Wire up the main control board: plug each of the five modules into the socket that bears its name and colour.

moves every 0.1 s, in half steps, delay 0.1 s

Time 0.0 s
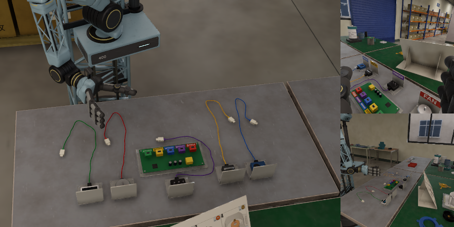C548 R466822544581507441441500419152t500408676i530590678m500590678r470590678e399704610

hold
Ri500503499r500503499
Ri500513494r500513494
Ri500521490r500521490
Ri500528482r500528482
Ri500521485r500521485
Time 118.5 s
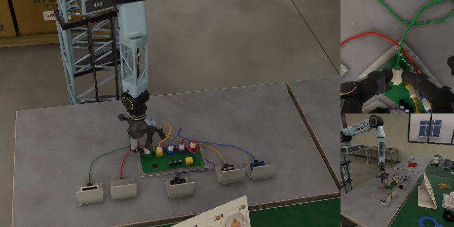C548 R495881541514599491555500583014t500480675i530594677m500517677r470594676e480697555

R498510506482500473500
R494512506479498468500
R492514506478498465500
R494514506478500465500
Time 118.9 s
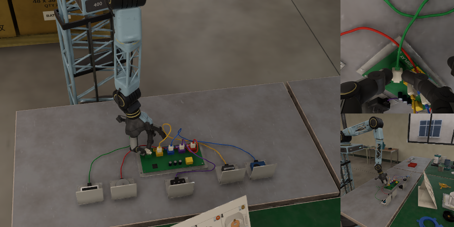C548 R495882541530593480555500584014t500480675i530594677m500517677r470594676e476702553

R496510505478500465500e427564467
R495510503478500465500e420572469
R495512503479498468500e420576474
R497510503486498479500e446556484
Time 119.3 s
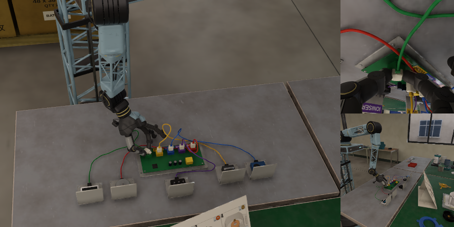C548 R495883542551579466555500583014t500480675i530594677m500518677r470594676e463714547

hold
R500504500499500497500
hold
hold
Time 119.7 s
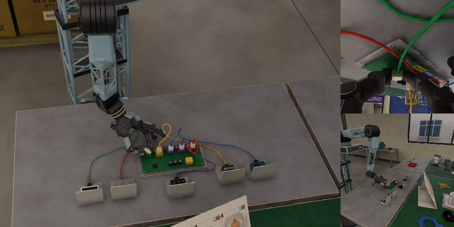C548 R494884542558572462555500584014t500480675i530594677m500518677r470594676e456720545

R494496500502500501500t500510496i500502499m500487495r500502499
R485488501505498504500t500517493i500505498m500476489r500505498
R470474501519494506500t500523490i500503498m500468484r500504499
R465464499530490510500i500501499m500467484r500501500
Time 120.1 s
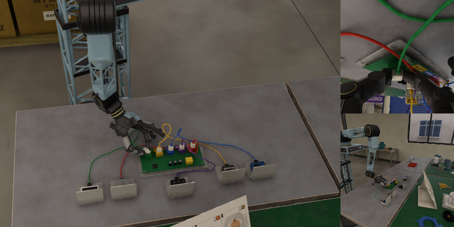C548 R493883542558573463555499584013t500481675i530596676m500518677r470596675e456719545

R467468498532492513500i500498500r500498501
R480478498527494513500i500498501r500497501
R488482498523496514500
R486482498521496513500
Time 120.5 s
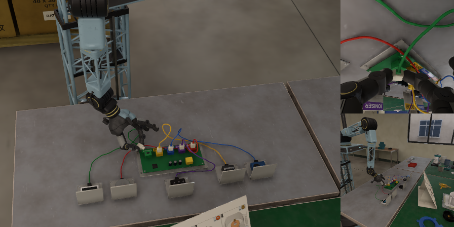C548 R488878543554581479551488585012t500482675i530596675m500518677r470597675e450705547

R488484498521498513500e451466507
R489484496521498513500e443472506
R489484496521500513500e461474508
R491484497518506515500e484474510
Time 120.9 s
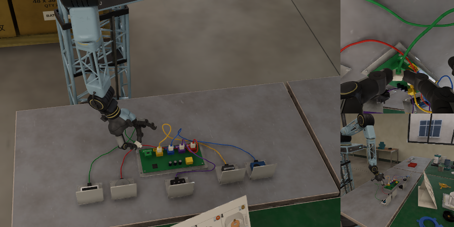C548 R485874542546589495550479584012t500482675i530595676m500518677r470595676e443697549

R497482497515512518500e528470511
R496480499515516520500e584468515
R500482500515516518500
R501482498517516518500e618472524
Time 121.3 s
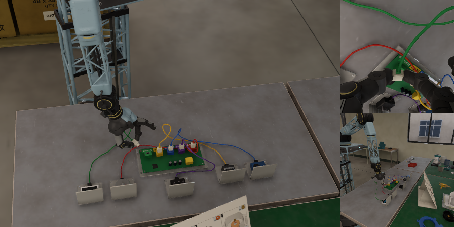C548 R483871542536593503559475577012t500482675i530595676m500518677r470595676e447691551

R499480497517528520500e615476529
R501476496515546520500
R506478500513562517500
R504484499515574513500
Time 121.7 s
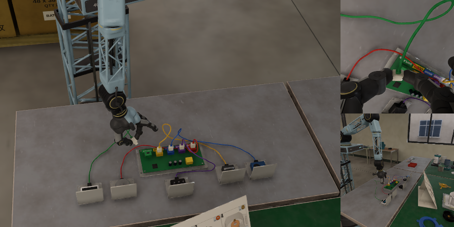C548 R482867542526596508572476565012t500482675i530595676m500518677r470595676e469686557

R503492499513580511500
R501498498513584506500e528498509
R502500501512584502500
R498500499511584499500
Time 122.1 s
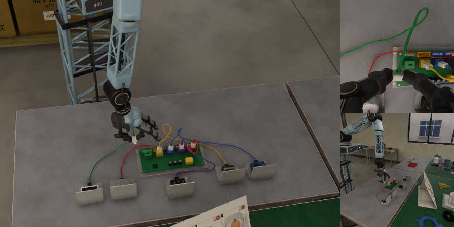C548 R483865541520598505597479509012t500482675i530595676m500518677r470595676e481684561

R500500500511584497500
R503500499510584495500
R504500501509582492500
R504500501509582492500
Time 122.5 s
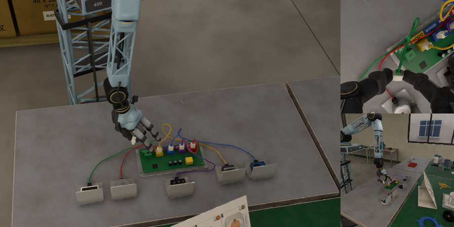C548 R483865541523597500584480450012t500482675i530595676m500518677r470595676e479684560

R506500500509582490500
R513502500508584488500
R515504501506584487500
R517504499505582485500e518508502
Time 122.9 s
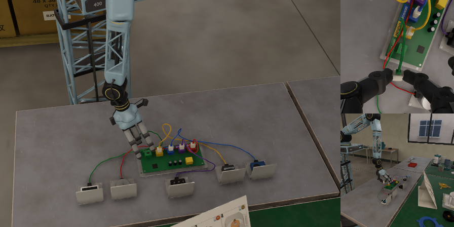C548 R485865541527596492540481410012t500482675i530595676m500518677r470595676e474683559

R519506500503582484500e525512502
R519508500502582482500e529516501
R522508499500582481500e531520502
R521508501499582478500e532524500
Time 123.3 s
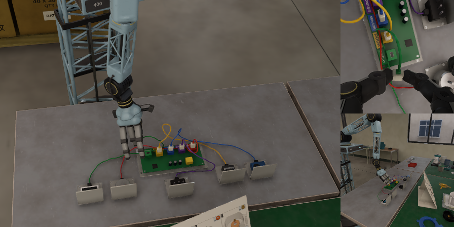C548 R489866540529593479481484403012t500482675i530595676m500518677r470595676e477686559

R521510501495580477500
R520512502489580475500
R520512502483578473500
R522512505476574471500e535566490
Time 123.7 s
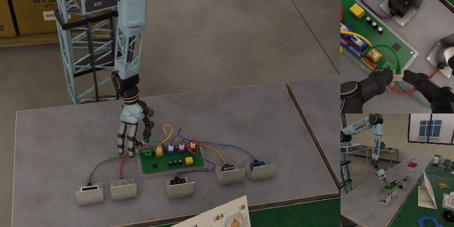C548 R493868540525588460428489431012t500482675i530595676m500518677r470595676e483691559

R520512504468566470500e538584487
R515512505463548473500e540602488
R511512504461532479500e535606489
R509510503466516487500e528590492
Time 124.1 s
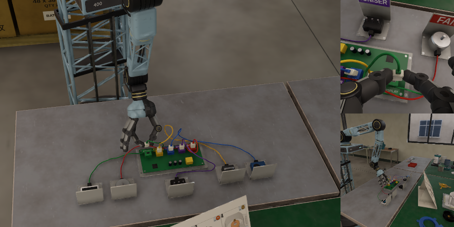C548 R496870540517574435404498472012t500482675i530595676m500518677r470595676e490706556

R508506503477506492500
hold
R502502501494500498500
hold
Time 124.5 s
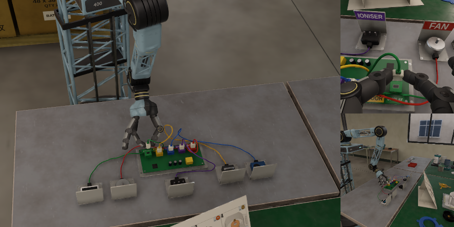C548 R497871540516561423402500480012t500482675i530595676m500518677r470595676e494719555

R500500500
hold
R500504500500502500500
R501514498498504499500
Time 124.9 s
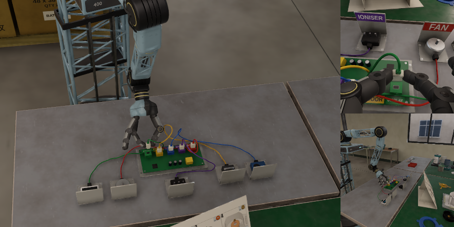C548 R497871540517560422402500480012t500482675i530595676m500518677r470595676e494720555

R503522497498506499500
R501524496496506501500
R503520497
R501520498498502499500
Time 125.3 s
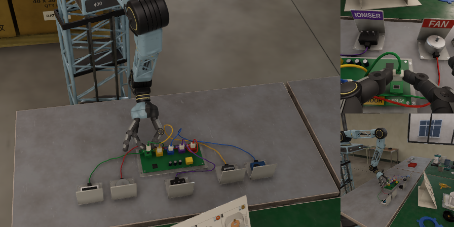C548 R498874540514559421402500483012t500482675i530595676m500518677r470595676e495725555

R501514498
R501508498500502500500
hold
hold
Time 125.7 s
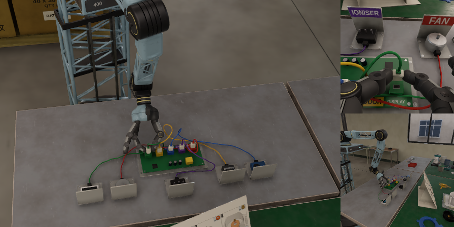C548 R498877539513558419401500484012t500482675i530595676m500518677r470595676e495728555

hold
R497502508501500503500
R498504514
R498506514503500503500
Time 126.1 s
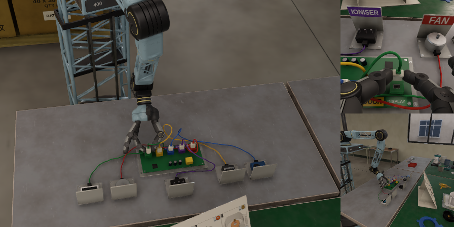C548 R498877539512558419401500485012t500482675i530595676m500518677r470595676e495728555

R497506508
R499506504501500503500
R499508502
R502508501
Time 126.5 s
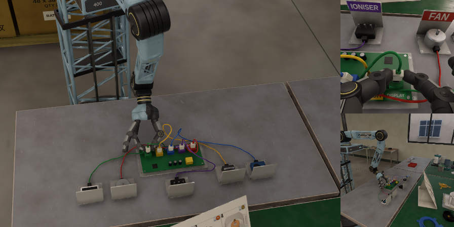C548 R497879542511560420401498485012t500482675i530595676m500518677r470595676e496729555

R500508500
R500508500
R500508500
R500508500
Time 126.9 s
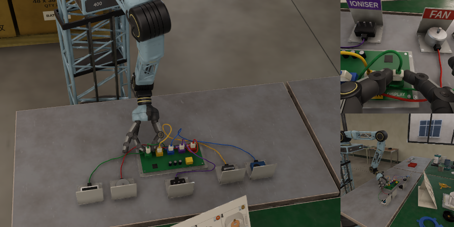C548 R497880542511559420401498485012t500482675i530595676m500518677r470595676e496731555

hold
hold
R501508498
R501510498
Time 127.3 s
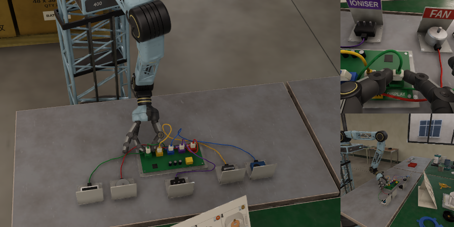C548 R497881542511559420401498485012t500482675i530595676m500518677r470595676e496732555

R500514500
R500516500
R500518500
R499518497
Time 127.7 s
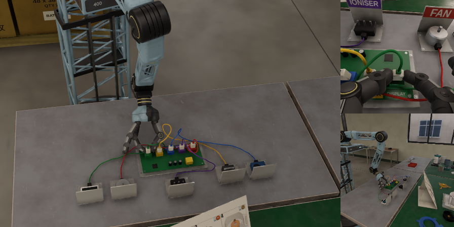C548 R497882542511559420401498485012t500482675i530595676m500518677r470595676e496733555

hold
R498512499
hold
hold
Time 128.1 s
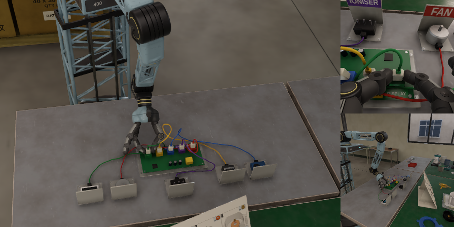C548 R497883542511559420401497485012t500482675i530595676m500518677r470595676e496734555

R500506500
R500502500e504498499
R498498499e506496500
R498496499
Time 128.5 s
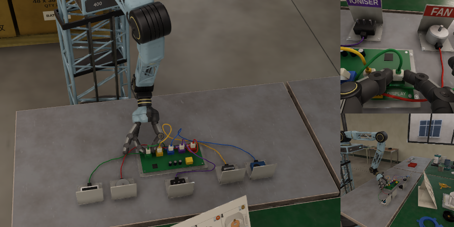C548 R497882542511559420401497485012t500482675i530595676m500518677r470595676e497733555

hold
R500496500
hold
hold
R500504500
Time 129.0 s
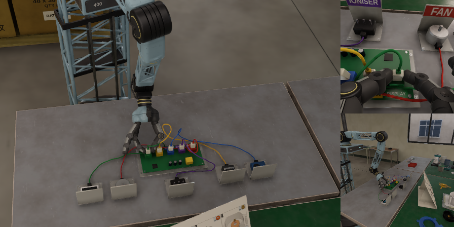C548 R497882542511560421401497485012t500482675i530595676m500518677r470595676e497732556

R500510500
R500512500
hold
R500508500t500516494i500507496m500475489r500507497
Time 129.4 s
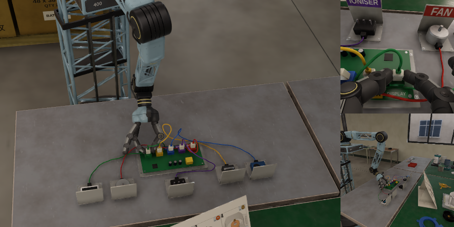C548 R497882542511559420401498485012t500482675i530595676m500518677r470595676e497733556

R500504500t500504498i500517491m500490497r500520489
Rt500494501i500522487m500503501r500523486
Rt500493501i500520487m500505501r500520487
R500504500t500493501i500515489m500505501r500514489
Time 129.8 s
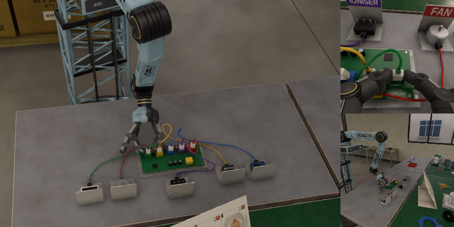C548 R497882542511559420401497485014t500481675i530609669m500518677r470611667e497733556

Rt500493501i500509492m500504501
Rt500493501m500502500
Rt500492501
R502496507t500489502m500502500
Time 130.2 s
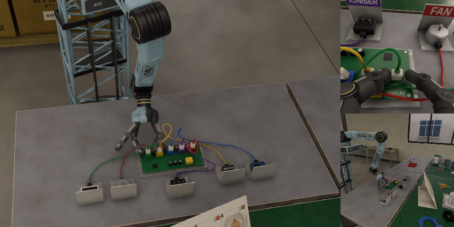C548 R497883542511559420401498484022t500478675i530623658m500523678r470624657e497733555

R501488517t500490502m500501500
R498474537t500487501m500504500
R494462557t500485501m500507500
R490452575t500486500m500510500
